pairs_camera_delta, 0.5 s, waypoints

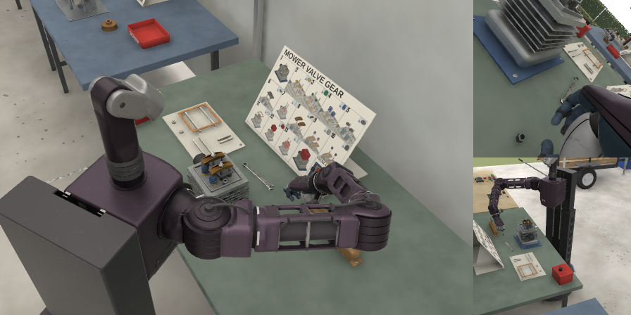R 173 133 1337, -1 71 70, -71 -50 50, 11, tips 14 23 91, 15 57 92, 5 36 62, -8 34 55, -18 33 50. Base. Camera 1080, 1 -71 -70

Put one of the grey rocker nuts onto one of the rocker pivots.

position x=-11 y=+37 z=+25 rotation rx=+0.1 ry=-8.7 rz=-8.8 grip=-1 thumb thumb_x=+0 thumb_y=+0 thumb_z=-1 index index_x=+0 index_y=+0 index_z=+0 middle middle_x=+0 middle_y=+0 middle_z=-1 ring ring_x=+0 ring_y=+0 ring_z=+0 little little_x=+0 little_y=+0 little_z=-1 | base forward=+0 left=+0 turn_left=+0.0
